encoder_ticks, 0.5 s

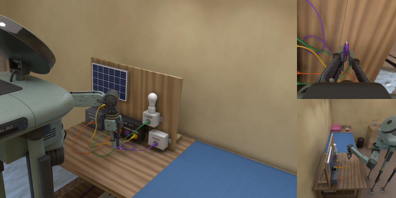R joints -66 98 79 122 -105 -90 21, 628 5 82, 1 -10 -99, -98 -21 1, 11. Torso joints 590. Base. Camera -329 -792 809, 79 50 -36, 56 -83 6
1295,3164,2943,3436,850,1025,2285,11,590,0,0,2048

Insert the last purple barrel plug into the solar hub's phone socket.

1293,3212,3010,3342,892,1085,1796,0,591,0,0,2048
